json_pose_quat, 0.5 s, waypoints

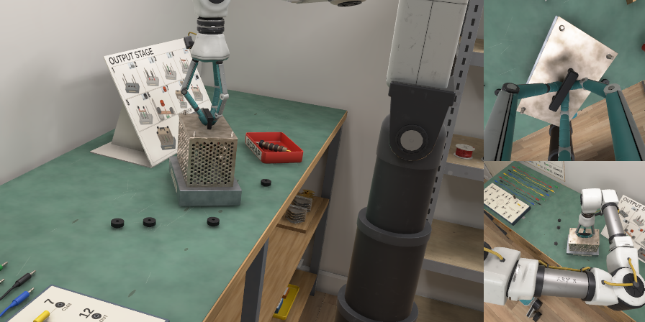R 448 -272 169, -6 -1 -100, -87 -50 6, 0, tips 0 -7 196, 6 1 197, -3 2 197. Base. Camera 8 906 560, 27 -89 -36, -94 -32 9
{"arm": {"position": [0.448, -0.272, 0.169], "rotation": [0.020, 0.865, -0.500, -0.021], "gripper": 0.000, "thumb": [0.000, -0.007, 0.196], "index": [0.006, 0.001, 0.197], "middle": [-0.003, 0.002, 0.197]}, "base": [0.000, 0.000, 0.000]}

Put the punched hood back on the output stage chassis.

{"arm": {"position": [0.448, -0.272, 0.171], "rotation": [0.008, 0.870, -0.493, -0.010], "gripper": 0.048, "thumb": [0.000, -0.035, 0.200], "index": [0.023, 0.014, 0.200], "middle": [-0.024, 0.014, 0.200]}}
